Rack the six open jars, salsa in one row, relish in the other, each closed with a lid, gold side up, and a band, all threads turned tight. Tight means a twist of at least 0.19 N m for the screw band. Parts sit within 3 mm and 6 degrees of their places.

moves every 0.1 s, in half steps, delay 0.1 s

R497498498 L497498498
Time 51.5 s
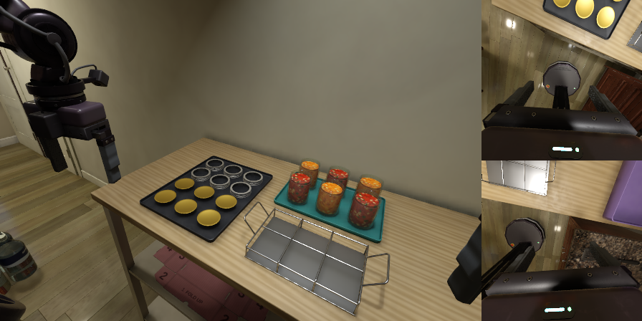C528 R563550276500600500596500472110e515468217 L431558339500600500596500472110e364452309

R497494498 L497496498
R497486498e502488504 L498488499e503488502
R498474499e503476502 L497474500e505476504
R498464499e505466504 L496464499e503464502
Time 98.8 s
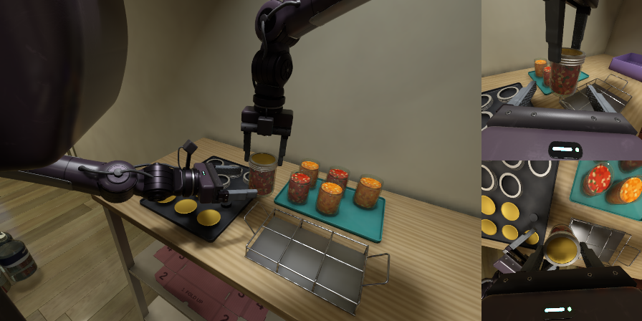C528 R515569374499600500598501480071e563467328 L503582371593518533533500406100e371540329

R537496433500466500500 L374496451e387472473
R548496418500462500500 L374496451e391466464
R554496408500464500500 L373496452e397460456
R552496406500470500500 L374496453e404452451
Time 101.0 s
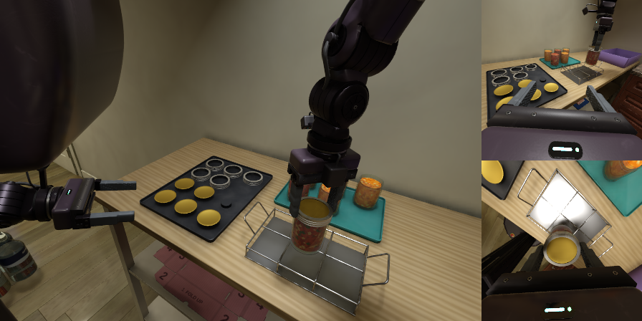C528 R536577337500600499597500522071e555439310 L443581350593518532533500406100e322520309

R500536497
R500544497
R498548499
R498548496
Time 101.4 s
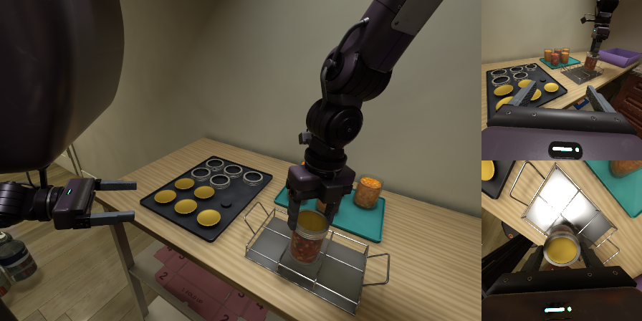C528 R537586337500600499597500522071e559446314 L443581351593518532533500406100e322520309

R498540496
R498530496
R497518498
R497510498
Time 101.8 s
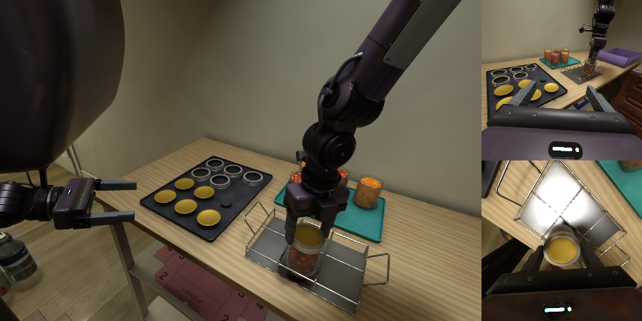C528 R537595337500600499598500522071e562456320 L443581351593518532533500406100e322520309

R500502497
hold
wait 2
R498500499500498500517
hold
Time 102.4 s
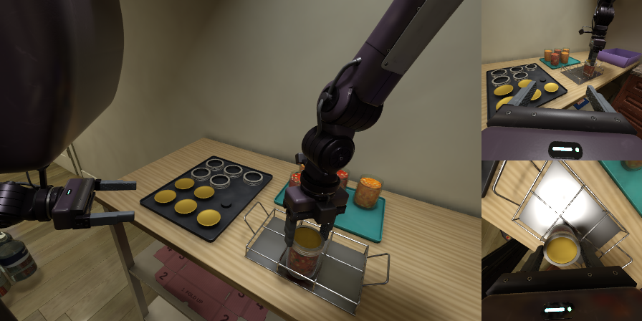C528 R537596337500600499597500522071e562457321 L443581350593518532533500406100e322520309

hold
hold
hold
R498498496
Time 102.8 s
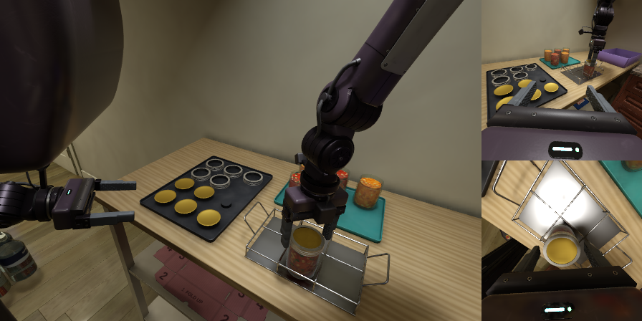C528 R537597337500600499597500523088e562457321 L443581351593518532533500406100e322520309

R498488496
R497470498
R489448504501496498500
R476424512502488501500
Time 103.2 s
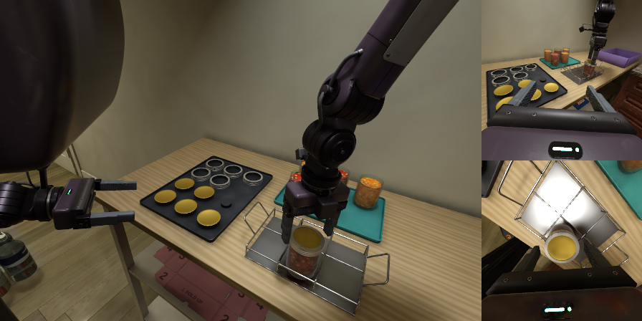C528 R536592337500600499597500523088e562455320 L443581351593518532533500406100e322520309

R450426525500472500500
R419454546500450500500
R399488561500436500500
R393516566500430500500
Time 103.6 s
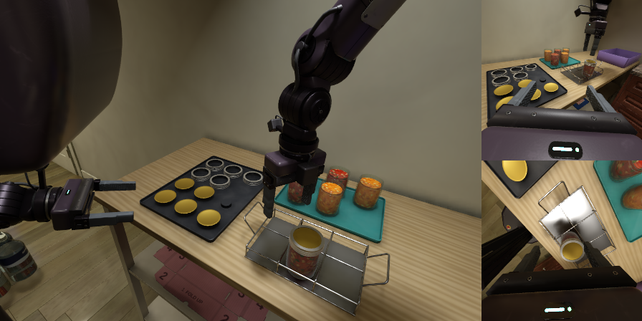C528 R523580346500600500587500550088e560449317 L443581350593518532533500406100e322520309

R393532566500428500500
R394536565500428500500
R394538562500428500500
R392542561501428498500e443640590
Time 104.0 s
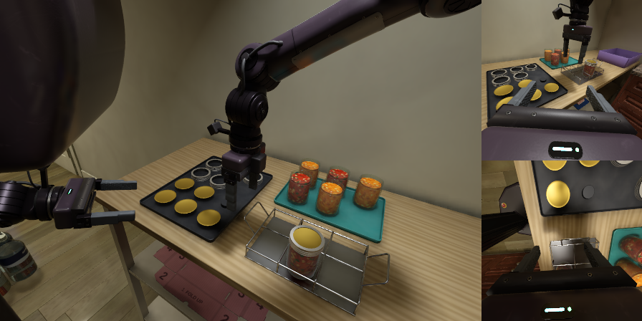C528 R500587361500600500547501588088e562479334 L443581351593518532533500406100e322520309

R404550552501428498500
R423558541500428500500
R450558525500440500500
R478548508502456501500
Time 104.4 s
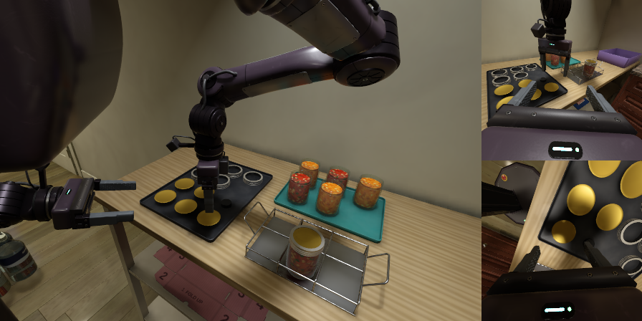C528 R481599373500600499494501600088e549505351 L443581351593518532533500406100e322520309

R497530498502474501500
R501512496
hold
R500498500500500500500
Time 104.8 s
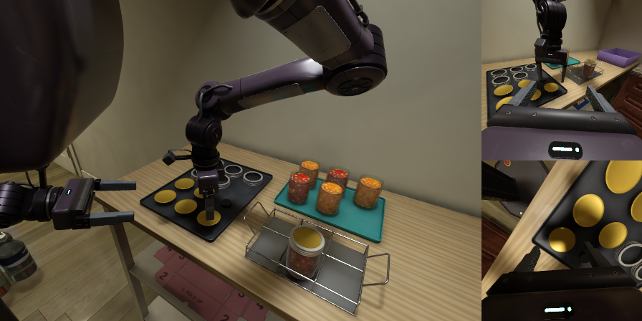C528 R479605373500600500478500598088e546509352 L443581350593518532533500406100e322520309

hold
hold
hold
R500518497
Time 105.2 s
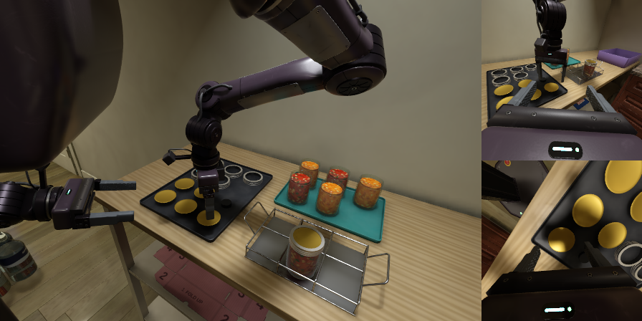C528 R479605374500600500478500597088e546509353 L443581351593518532533500406100e322520309

R500538497
R500544497
R500540497
R500524497
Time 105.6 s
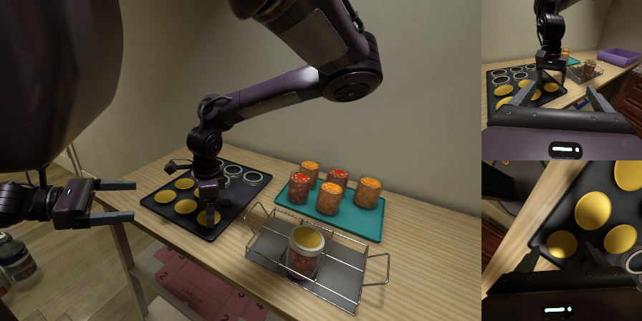C528 R479613374500600499478501598088e544511352 L443581350593518532533500406100e322520309

R500506497
hold
hold
R498498499500500500476
hold
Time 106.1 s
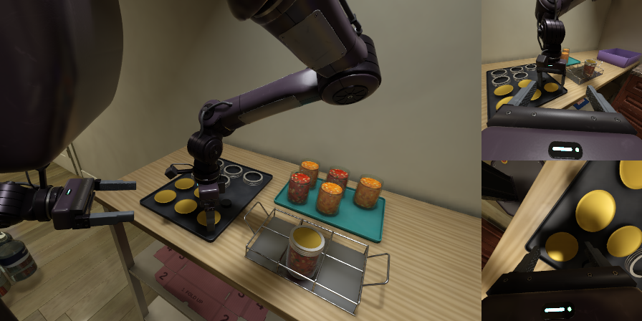C528 R480615373500600500478500598088e544512352 L443581350593518532533500406100e322520309

hold
hold
hold
hold
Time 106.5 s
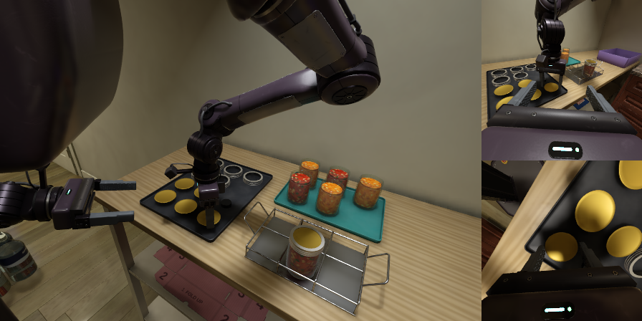C528 R479615374500600500478501598066e544513352 L443581350593518532533500406100e322520309

R501490498
R501474498
R508450499
R514448501
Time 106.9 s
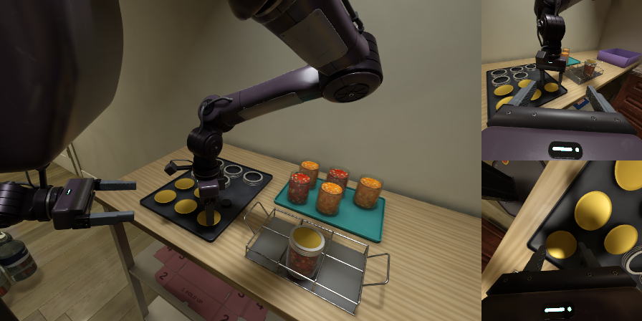C528 R480611374500600499478501597064e544511352 L443581350593518532533500406100e322520309

R510472500
hold
hold
R497492498500500500524
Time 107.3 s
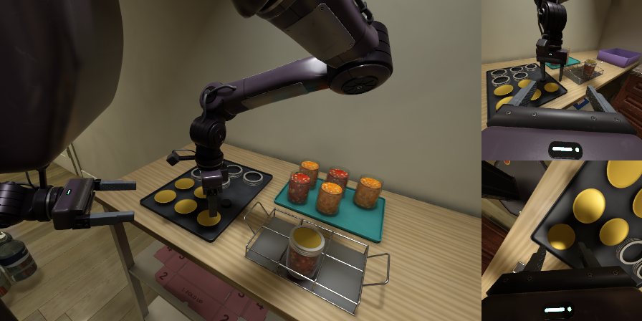C528 R482605374500600500478500598064e547508351 L443581350593518532533500406100e322520309

R494484495
R492482494
R494484495500498500500
R495490496
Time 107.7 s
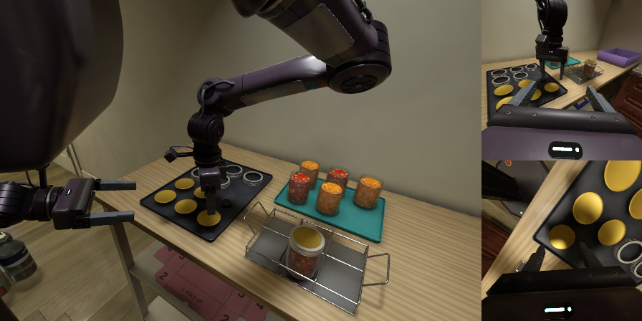C528 R480602373500600500478500597075e547508352 L443581350593518532533500406100e322520309

hold
R500498497
hold
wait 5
R498514499
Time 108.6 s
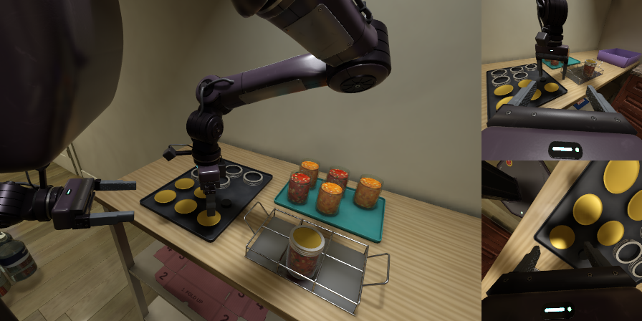C528 R480602373500600499477501597088e547507352 L443581350593518532533500406100e322520309

R498530499
R497536498
R498534496
R500528497
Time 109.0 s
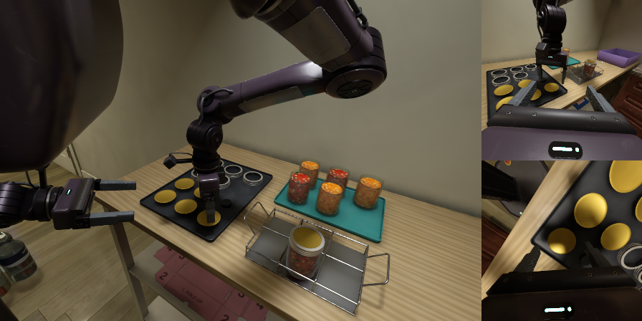C528 R480608373500600499477501597088e545510352 L443581350593518532533500406100e322520309

R500524500
R500522497
R500520497
R500512497
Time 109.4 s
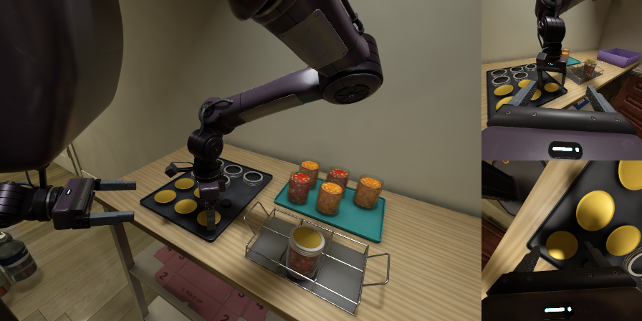C528 R480614373500600499477501597088e544512351 L443581350593518532533500406100e322520309

hold
hold
hold
R500498500500498500476
hold
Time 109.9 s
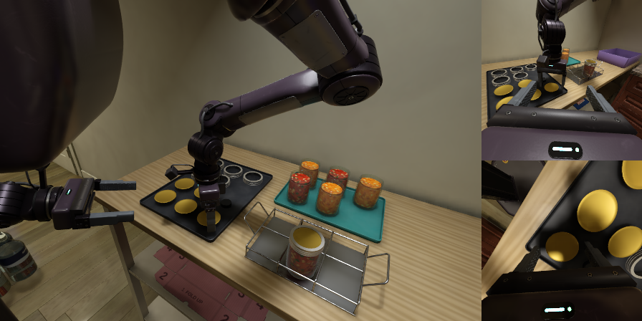C528 R480615373500600499477501597088e544513351 L443581350593518532533500406100e322520309

hold
hold
hold
hold
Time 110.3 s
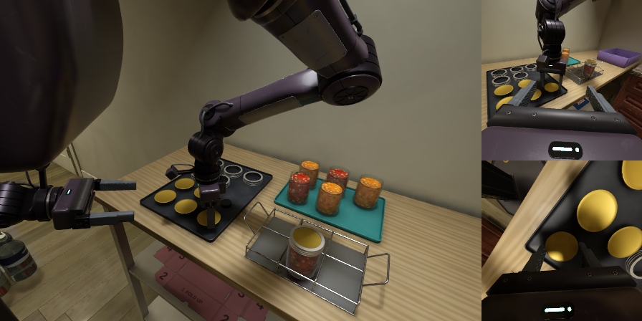C528 R480615373500600499476501597066e544513351 L443581350593518532533500406100e322520309

R500490497
R500476497
R498464499
R500458497
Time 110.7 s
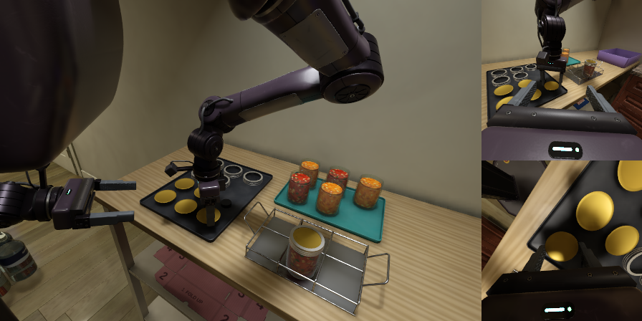C528 R480611373500600499476501597066e545512351 L443581350593518532533500406100e322520309

R500458497
R500462500
R501474498
R500488497
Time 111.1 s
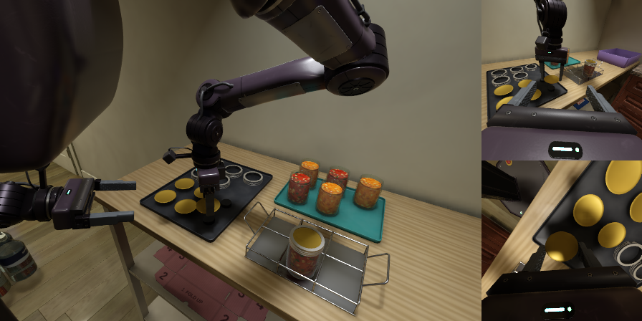C528 R480603373500600500476500597066e546509352 L443581350593518532533500406100e322520309

hold
hold
hold
R508488499
R522476502
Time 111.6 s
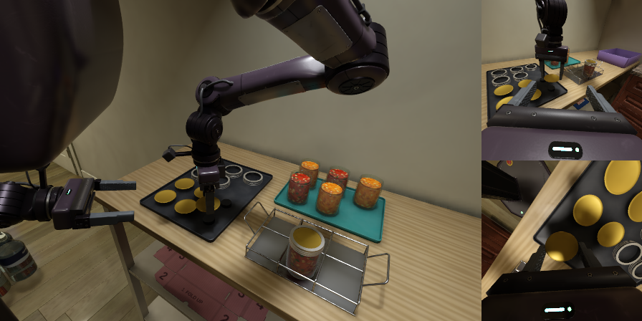C528 R480602373500600499476501597066e546508352 L443581350593518532533500406100e322520309

R544470509
R569470513500502500500
R592472518500504500500
R610476522500506500500
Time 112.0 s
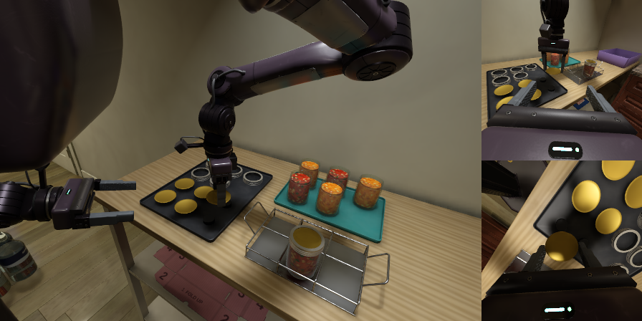C528 R489596375500600499477501597066e553500348 L443581350593518532533500406100e322520309

R617480522500506500500
R618480523500508500500
R618478523500508500500
R620478525501506498500
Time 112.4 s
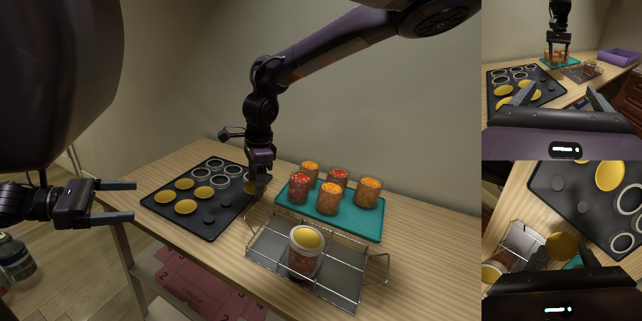C528 R515592380500600499482501598066e561483338 L443581350593518532533500406100e322520309

R620480525503506500500
R618480523502508501500
R618480523500508500500
R618478523500508497500
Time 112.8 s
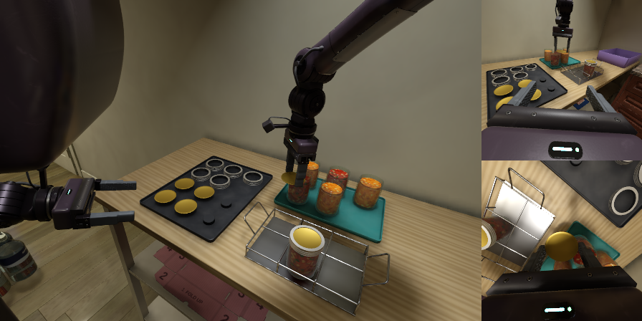C528 R542588386499600500487500599066e563472331 L443581350593518532533500406100e322520309

R618478523501508498500
R617480522500506500500
R611480523500506500500
R602482521501508498500
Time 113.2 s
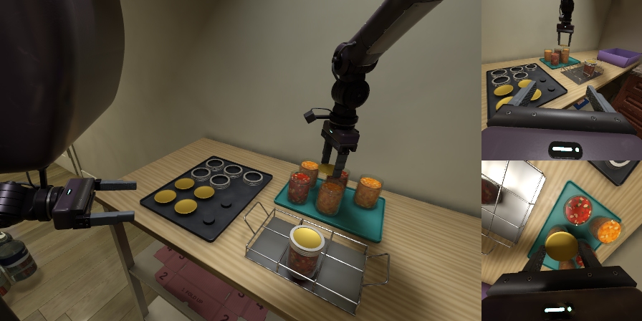C528 R569583392500600500492500600066e563471330 L443581351593518532533500406100e322520309

R583488514501508498500
R560494511500506500500
R532506504500504497500
R510516497500504497500
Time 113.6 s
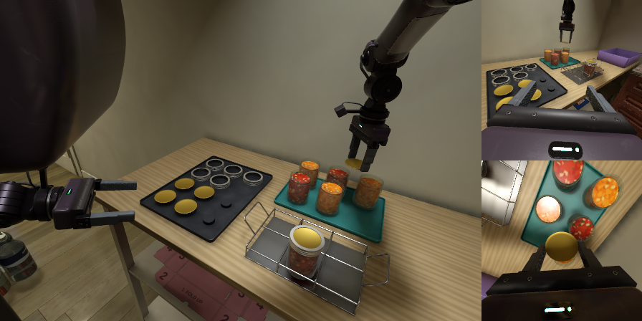C528 R588581396499600500498500600066e562477334 L443581351593518532533500406100e322520309

R500510497
hold
hold
hold
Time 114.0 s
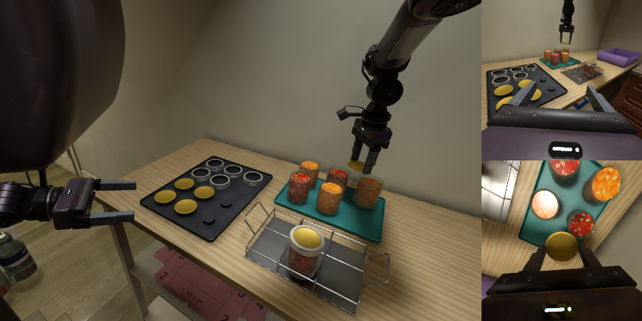C528 R590583396500600500499500600066e562480336 L443581350593518532533500406100e322520309

hold
hold
R498498496
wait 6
R514506498
R532516497
R548528500
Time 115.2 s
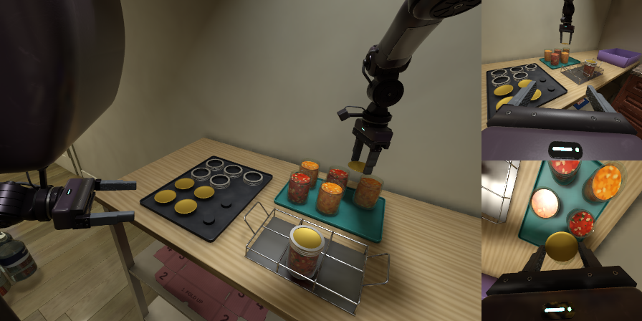C528 R591584396500600500499500600066e561481336 L443581350593518532533500406100e322520309

R554536502
R534536499e472548549
R515528497
R505512496
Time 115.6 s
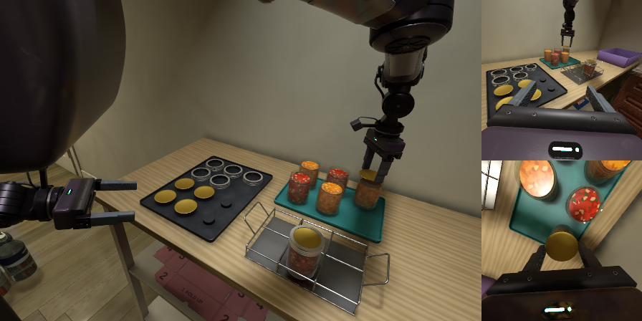C528 R601592396500600499499501600066e557492345 L443581351593518532533500406100e322520309

hold
hold
hold
hold
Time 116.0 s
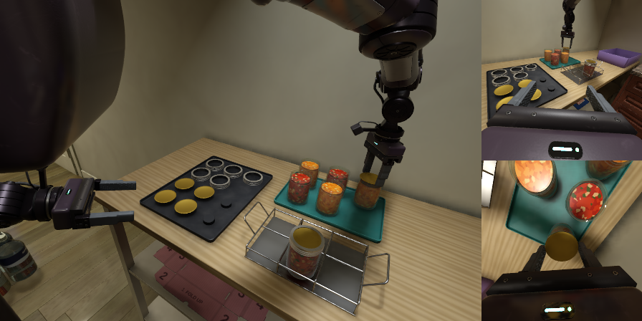C528 R602594396500600500499500600066e555493347 L443581350593518532533500406100e322520309

hold
R495498496500500500510
hold
R496496495
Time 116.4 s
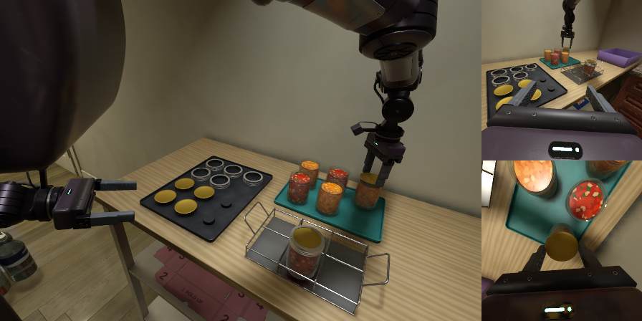C528 R602594396500600500499500600066e555493347 L443581351593518532533500406100e322520309

R498496496
hold
hold
R498502496
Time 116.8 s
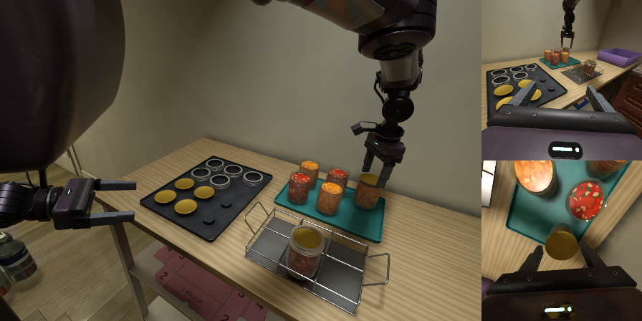C528 R602594396500600500499500600076e555494347 L443581350593518532533500406100e322520309

R498510496
R496516495
R498518496
R498512496
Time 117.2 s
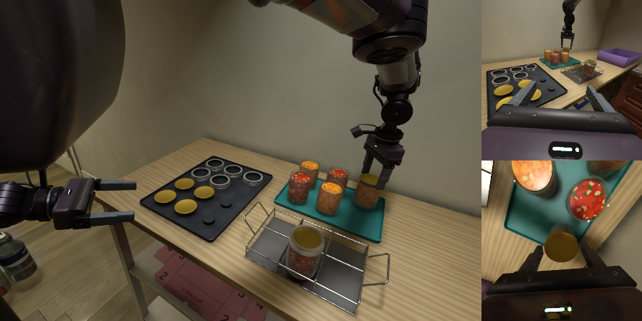C528 R602596396500600500499500600076e554496349 L443581350593518532533500406100e322520309

hold
R496498495
hold
hold
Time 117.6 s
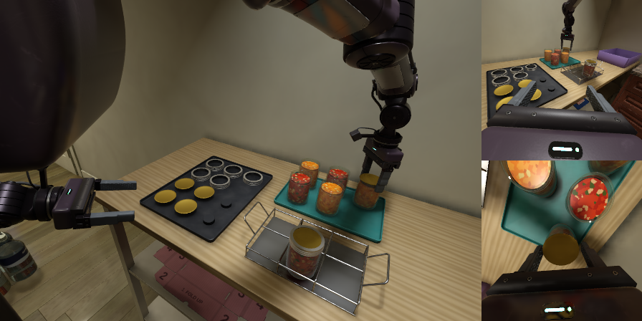C528 R603598396500600499499501600076e552498351 L443581351593518532533500406100e322520309

hold
hold
R494496495
hold
hold
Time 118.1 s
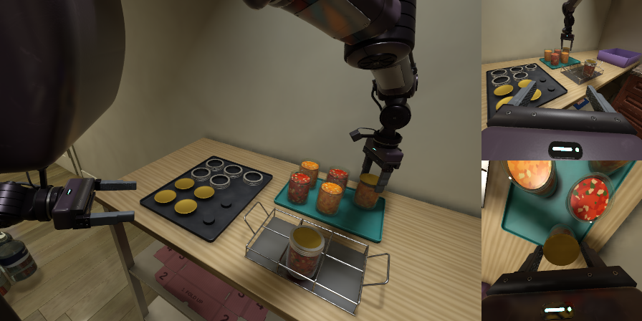C528 R602598396500600500499500600076e552497350 L443581351593518532533500406100e322520309

R496496495
hold
R495496496500500500474
hold
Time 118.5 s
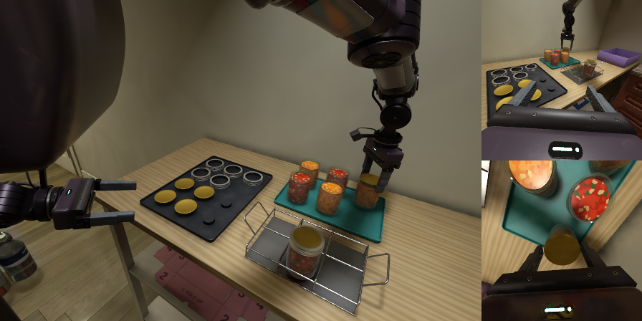C528 R602598396500600499499501600076e553497350 L443581350593518532533500406100e322520309

hold
R496498495
hold
hold
